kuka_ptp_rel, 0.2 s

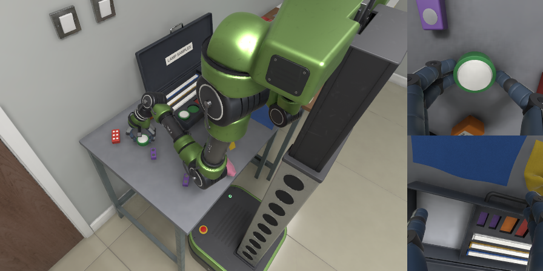R joints 18 -10 136 -31 -98 -140, 362 -369 951, 0 0 -100, -34 94 0, 126, tips 0 -75 146, 12 74 147, -12 74 147. L joints -15 1 102 -33 -80 -124, 509 166 822, 0 0 -100, 74 67 0, 50, tips 0 34 146, 12 -33 147, -12 -33 147. Torso joints 638. Base. Camera -123 614 1761, 36 -52 -77, -78 -62 5

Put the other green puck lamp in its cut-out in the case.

L: GRIP(33.4)
L: SET_thumb({thumb_x 0.0, thumb_y -10.3, thumb_z -2.8})
L: SET_index({index_x 0.0, index_y 8.4, index_z -1.8})
L: SET_middle({middle_x 0.0, middle_y 7.5, middle_z -1.8})
